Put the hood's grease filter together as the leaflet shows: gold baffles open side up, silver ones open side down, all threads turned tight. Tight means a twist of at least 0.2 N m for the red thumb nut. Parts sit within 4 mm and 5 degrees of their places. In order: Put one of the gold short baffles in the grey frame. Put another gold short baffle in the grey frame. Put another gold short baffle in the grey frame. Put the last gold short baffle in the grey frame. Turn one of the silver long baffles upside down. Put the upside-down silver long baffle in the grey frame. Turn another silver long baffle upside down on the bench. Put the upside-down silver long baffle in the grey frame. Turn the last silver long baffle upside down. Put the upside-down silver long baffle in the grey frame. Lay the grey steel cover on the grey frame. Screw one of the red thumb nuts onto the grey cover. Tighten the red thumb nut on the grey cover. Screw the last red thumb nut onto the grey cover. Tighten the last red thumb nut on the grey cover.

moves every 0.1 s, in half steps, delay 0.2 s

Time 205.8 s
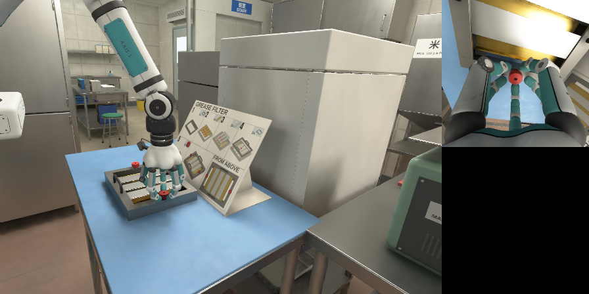C518 R459587409500600500599500513036t500474646i525492647m515522647r485521646l476492646e404439406

R497498500500396500500
R498498501500396500500
R500498500500394500500
R499498498500394500500
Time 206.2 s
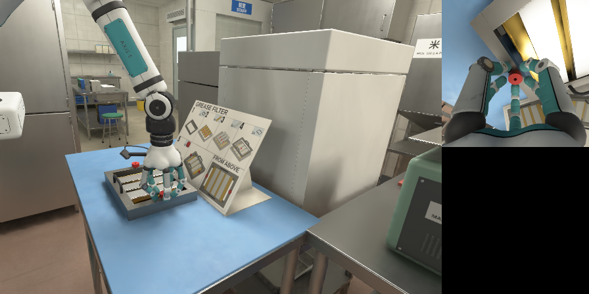C518 R459587409500600500568500573036t500474646i525492647m515521647r485521646l476492646e404439406

R499498498500396500500
R497498500499396498500
R497498500499394498500
R497498500500394500500
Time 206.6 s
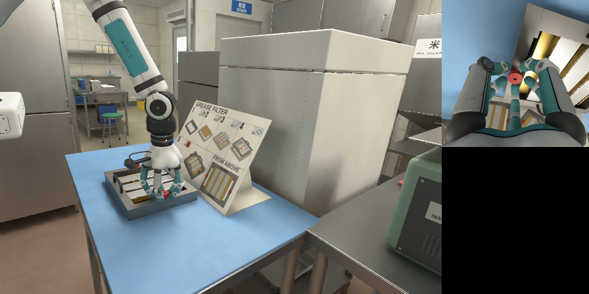C518 R459587409500600500497500600036t500474646i525492647m515522647r485521646l476492646e404439406

R499498498500396500500
R499498498502396499500
R499498498502394499500
R499498498500414500500
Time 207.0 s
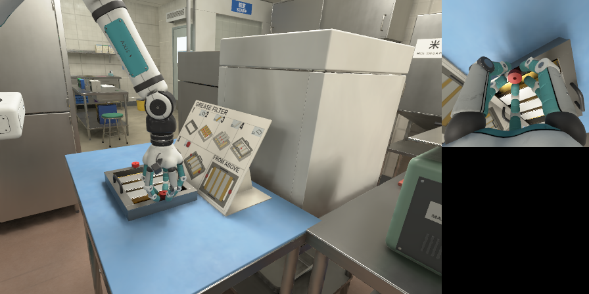C518 R459587409500600500428500569036t500474646i525492647m515522647r485521646l476492646e404439406

R497498500500456500500
hold
hold
R499498498499500498500
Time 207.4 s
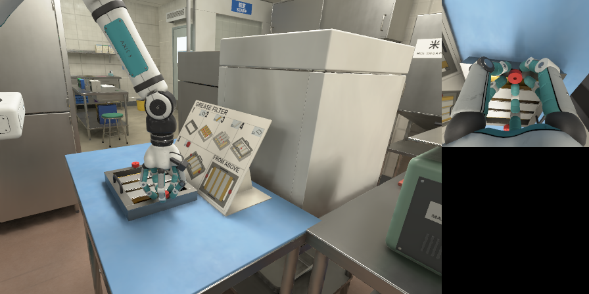C518 R459587409500600501402500518036t500474646i525492647m515522647r485521646l476492646e404439406

hold
R500498500500500500500
hold
hold
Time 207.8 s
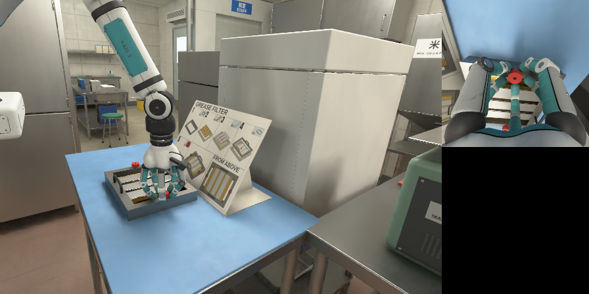C518 R459587409500600500401500517036t500474646i525492647m515522647r485521646l476492646e403438406

R497500500500502500500t500503500i496501499m498497499r502498500l503501500
Rt500506500i494502499m496494499r504495500l506502500
R497498500500504500500t500509500m496494500r506493500l509503500
R499498498500510500500t500505500i495501500m498496500r503496500l505501500
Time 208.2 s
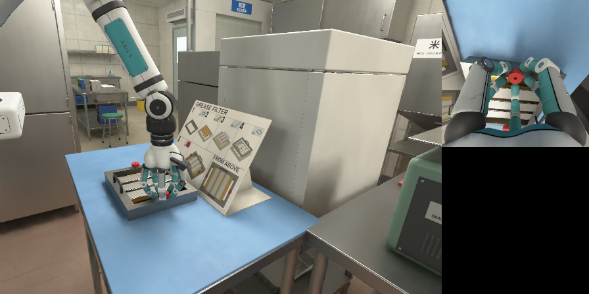C518 R459587409500600500402500518035t500475646i525492647m515521647r485520646l476493646e404439406

R499498498500544500500t500499500i496501500m498496500r503496500l505501500
R497498500500582500500t500502499i499500500m499498499r501498499l503500499
R497500500500602500500t500506497i495502497m496495497r504494496l508502496
R499500498500604500500t500510495i491504494m493492494r506491494l512503493
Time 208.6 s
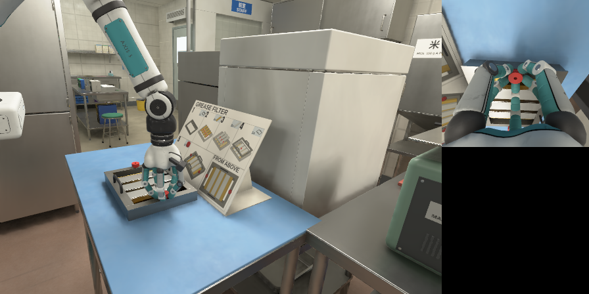C518 R460587409500600500405500532024t500480647i520494647m512516647r489516647l481495647e404439406

R499498498500604500500t500511495i489505493m492491494r507489493l514503492
R496498498500606500500
R496498498500606500500t500509496
R497498500501606502500i490504495
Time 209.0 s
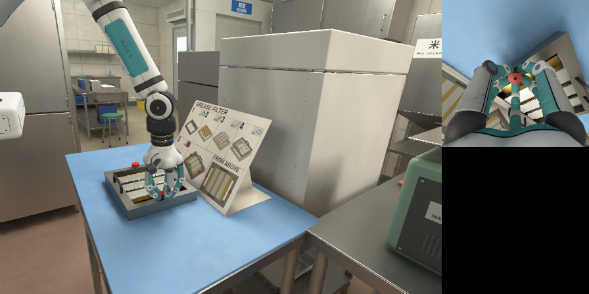C518 R460587409500600500453500588021t500481646i518494646m511515646r490515646l482495647e404439406

R497498500501606502500
R497498500500604500500
R497498500500604500500
R497498500500606500500
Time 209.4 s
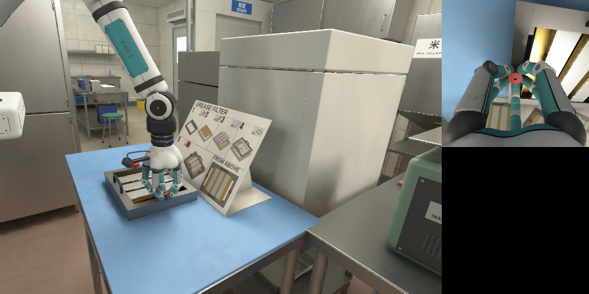C518 R460587409500600500530500595021t500481647i518494646m510515646r490515646l482495647e404439406

R497498500500606500500r506489494l514501493
R497498500500604500500
R497498500503606500500
R497498500503606500500
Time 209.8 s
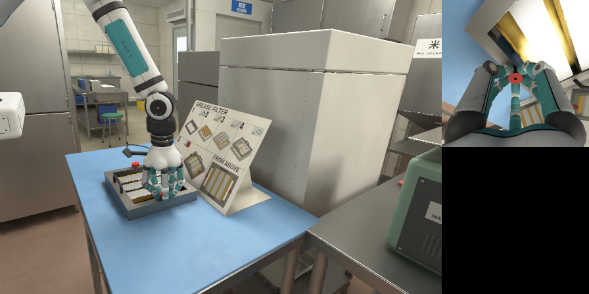C518 R460587409500600500592500539021t500481647i518494646m510516646r489515646l482495647e404439406

R497498500500606500500
R497498500500604500500
R497498500500604500500
R497498500500606500500
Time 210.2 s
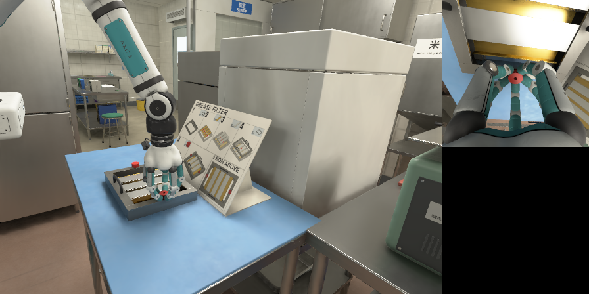C518 R460587409500600500593500462021t500481647i518494646m510516646r489515646l482495647e404439406

R497498500500606500500
R497498500502606499500
R497498500502606499500
R497498500500604500500
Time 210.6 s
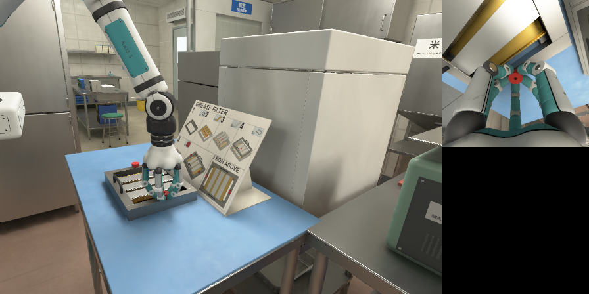C518 R459587409500600500548500412021t500481647i519494646m510516646r489515646l482495647e404439406

R498498501501604502500
R498498501500606500500
R497498500500606500500m494490494
R497498500500604500500
